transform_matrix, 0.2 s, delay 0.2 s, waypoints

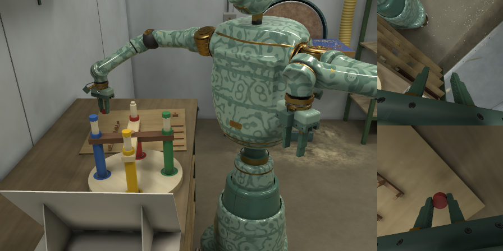R 329 -685 65, 1 -1 -100, 26 -97 1, 27. L 378 371 295, -1 1 -100, 31 95 1, 44. Base. Camera 1134 755 769, -62 -64 -45, -71 70 -2
right matrix: 0.965 0.262 0.012 0.329 0.262 -0.965 -0.005 -0.685 0.010 0.009 -1.000 0.065; gripper: 0.027
left matrix: -0.952 0.306 -0.009 0.378 0.306 0.952 0.012 0.371 0.012 0.009 -1.000 0.295; gripper: 0.044
base: 0.000 0.000 0.000

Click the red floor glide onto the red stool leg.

right matrix: 0.967 0.255 0.002 0.353 0.255 -0.967 -0.004 -0.596 0.001 0.004 -1.000 0.115; gripper: 0.000
left matrix: -0.951 0.309 -0.008 0.377 0.309 0.951 0.011 0.372 0.011 0.008 -1.000 0.295; gripper: 0.045
